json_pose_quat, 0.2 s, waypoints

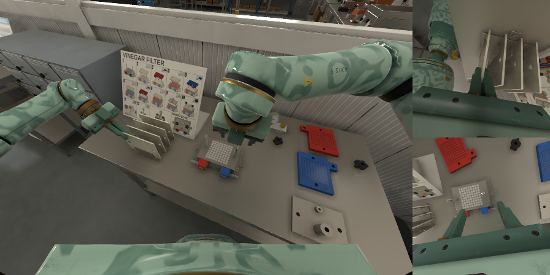R 379 -85 210, 32 -13 -94, -37 -93 0, 66. L 471 305 101, -28 -65 -70, 92 -38 -1, 4. Base. Head 0 52. Camera 144 0 510, 61 0 -79, 0 -100 0
{"right": {"position": [0.379, -0.085, 0.210], "rotation": [0.034, 0.967, -0.186, 0.171], "gripper": 0.066}, "left": {"position": [0.471, 0.305, 0.101], "rotation": [0.210, 0.766, 0.515, -0.322], "gripper": 0.004}, "base": [0.000, 0.000, 0.000], "head": [-0.001, 0.909]}

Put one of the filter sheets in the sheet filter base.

{"right": {"position": [0.378, -0.085, 0.210]}, "left": {"position": [0.471, 0.305, 0.124], "rotation": [0.209, 0.765, 0.516, -0.323], "gripper": 0.000}}
